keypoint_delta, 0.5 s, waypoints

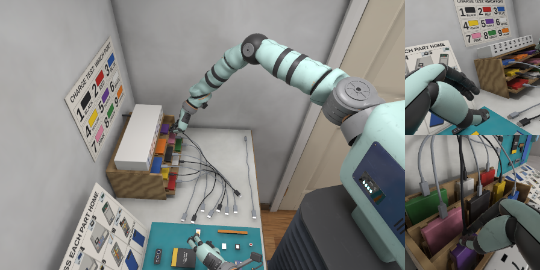R -126 737 765, -71 65 26, -4 33 -94, 0, tips 15 33 105, 13 47 106, 5 38 53. L 2 732 297, -17 69 70, 84 47 -26, 26, tips 13 -20 104, 18 -58 105, 4 -58 105. Base. Camera 875, 0 71 70, 100 0 0

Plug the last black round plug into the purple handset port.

R495500507495497494497501486t499530484i507469481m500500500 L499500501504503497497499499t500500500i500500500m500501500 B500501500
